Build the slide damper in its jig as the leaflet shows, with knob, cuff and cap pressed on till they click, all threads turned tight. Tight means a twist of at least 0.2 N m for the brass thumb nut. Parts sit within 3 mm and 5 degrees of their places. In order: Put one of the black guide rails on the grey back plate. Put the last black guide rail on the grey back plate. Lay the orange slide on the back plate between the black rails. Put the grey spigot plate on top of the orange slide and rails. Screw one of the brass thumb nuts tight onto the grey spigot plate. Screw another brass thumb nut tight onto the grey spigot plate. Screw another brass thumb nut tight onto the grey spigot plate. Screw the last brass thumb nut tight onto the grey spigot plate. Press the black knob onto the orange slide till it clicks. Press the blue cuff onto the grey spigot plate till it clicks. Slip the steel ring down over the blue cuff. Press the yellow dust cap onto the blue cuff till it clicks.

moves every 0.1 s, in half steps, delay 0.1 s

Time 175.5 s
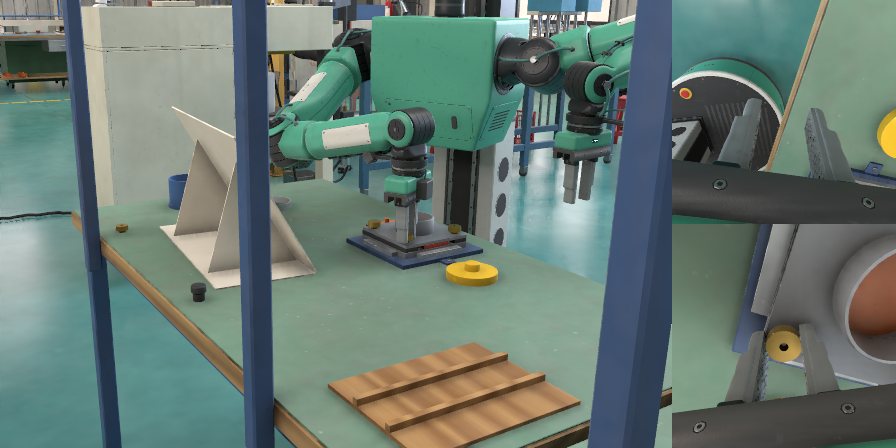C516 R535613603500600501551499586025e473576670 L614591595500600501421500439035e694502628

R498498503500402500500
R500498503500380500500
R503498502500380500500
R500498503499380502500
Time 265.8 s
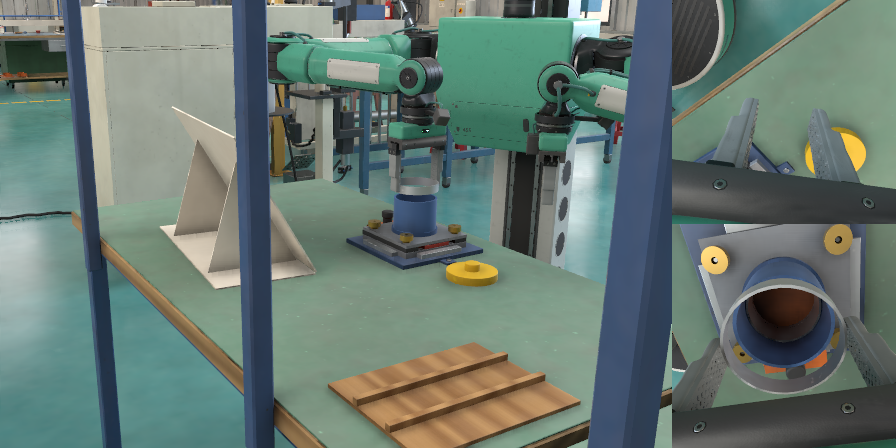C516 R541592622500600500416500445090e471533684 L599590595500600500477500403040e688557578

R505508494521500513500
R506508495517500510500
R503506500508500506500
R499504504
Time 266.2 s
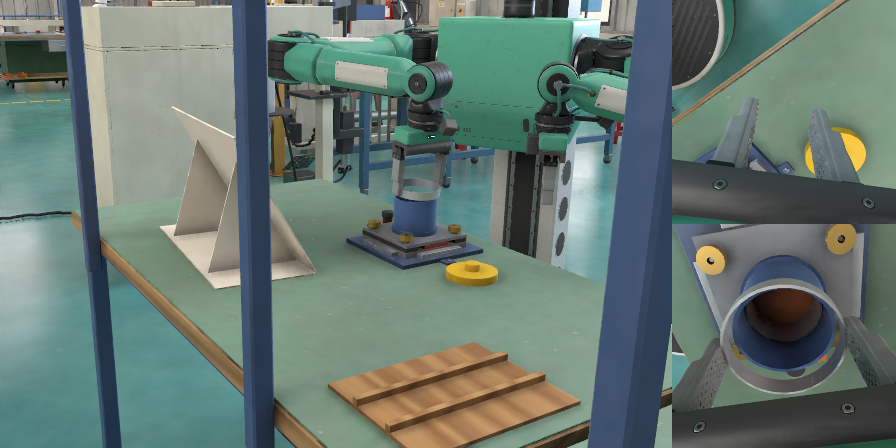C516 R542593621494599511416500445090e476532678 L599591595500600500477500403040e688557578

R498504506502500501500
R498502506
R498500506
R496498505
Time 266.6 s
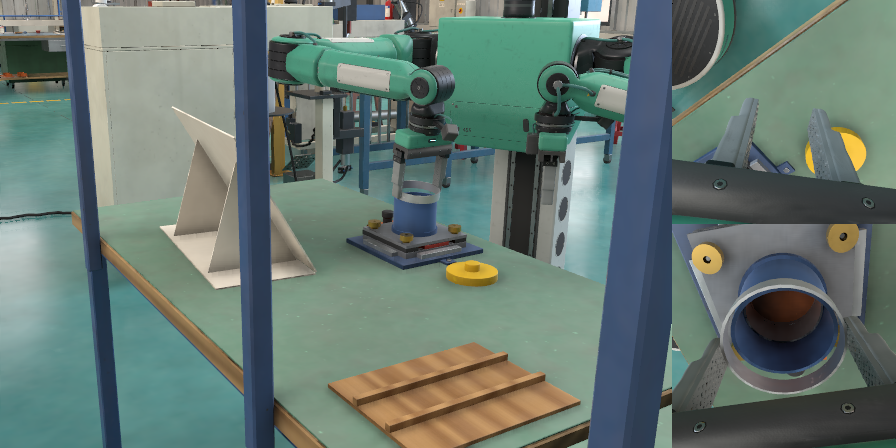C516 R542594622492599512416500445090e476532677 L599590595500600500477500403040e688557578

R497498508
R498502506495500496500
R499504504491500496500e491500513
R499506504489500495500
